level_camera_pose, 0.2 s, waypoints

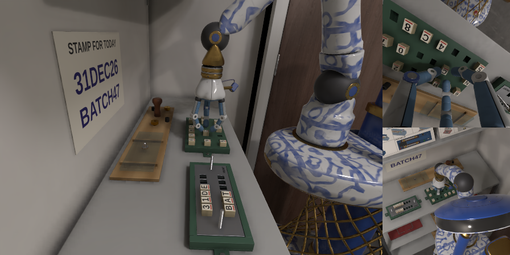R 61 256 599, 0 100 -1, 1 -1 -100, 23, tips 0 -20 147, 17 10 146, -17 10 147. Base. Camera 307, 2 40 91, 100 -5 0
R515564400500600499501499400023t500500500i500500500m500500500 B500500500

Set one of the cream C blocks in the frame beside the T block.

R515564400500600500501500400024 B500501500
